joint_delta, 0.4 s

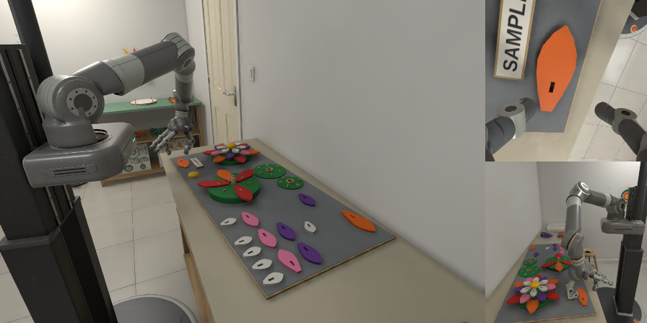R joints -42 71 44 73 -59 73 -139, 255 583 73, -21 -11 -97, -86 -45 24, 70, tips 0 -48 174, 30 124 157, 0 45 177, -30 125 157. Torso joints 860. Base. Camera 362 -762 563, 15 91 -39, 98 -18 -3

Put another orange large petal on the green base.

R495521492489499484507499t500501500i500500500m500500500r500500500 B500500500
